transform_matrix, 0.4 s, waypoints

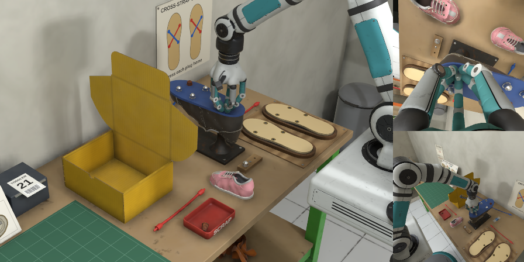R 577 -14 1008, 0 0 -100, 85 -52 0, 13, tips 0 -15 148, 14 -5 147, 8 12 148, -8 12 147, -14 -5 147. Base. Camera -311 1224 1906, 52 -65 -55, -77 -64 3
matrix: 0.522 0.853 0.000 0.577 0.853 -0.522 -0.004 -0.014 -0.004 0.002 -1.000 1.008; gripper: 0.013; thumb: 0.000 -0.015 0.148; index: 0.014 -0.005 0.147; middle: 0.008 0.012 0.148; ring: -0.008 0.012 0.147; little: -0.014 -0.005 0.147
base: 0.000 0.000 0.000

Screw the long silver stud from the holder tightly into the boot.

matrix: 0.861 0.509 -0.004 0.577 0.509 -0.861 -0.005 -0.014 -0.006 0.002 -1.000 1.008; gripper: 0.000; thumb: 0.000 -0.002 0.139; index: -0.002 0.001 0.136; middle: -0.003 -0.003 0.136; ring: 0.002 -0.002 0.137; little: 0.002 0.000 0.137
